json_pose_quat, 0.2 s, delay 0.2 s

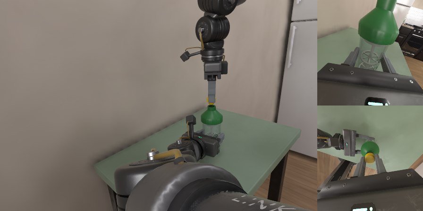R 465 -351 210, 0 0 -100, 37 -93 0, 27. L 464 -354 69, -3 -98 -17, -100 3 0, 61. Camera 247 249 432, 55 -76 -36, -83 -56 -9
{"right": {"position": [0.465, -0.351, 0.210], "rotation": [0.002, 0.982, 0.190, 0.001], "gripper": 0.027}, "left": {"position": [0.464, -0.354, 0.069], "rotation": [0.462, 0.534, -0.548, 0.449], "gripper": 0.061}}

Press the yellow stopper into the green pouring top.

{"right": {"position": [0.464, -0.351, 0.195], "gripper": 0.000}, "left": {"rotation": [0.463, 0.534, -0.547, 0.449], "gripper": 0.051}}
